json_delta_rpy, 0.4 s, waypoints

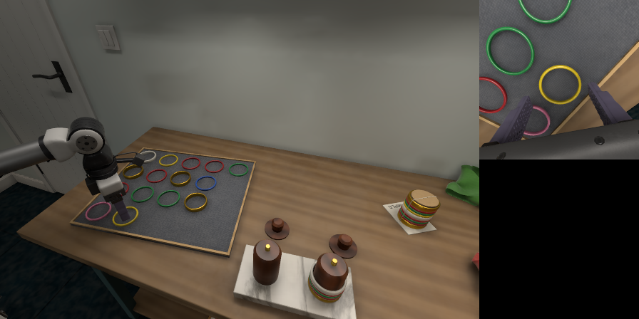R 583 132 54, 0 0 -100, -55 -83 0, 79. Base. Camera 285 -335 538, 75 29 -60, 34 -94 -2

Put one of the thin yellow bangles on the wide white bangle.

{"arm": {"position": {"x": 0.0, "y": -1.5, "z": -33.4}, "rotation": {"roll": 0.1, "pitch": 0.0, "yaw": 0.0}}}
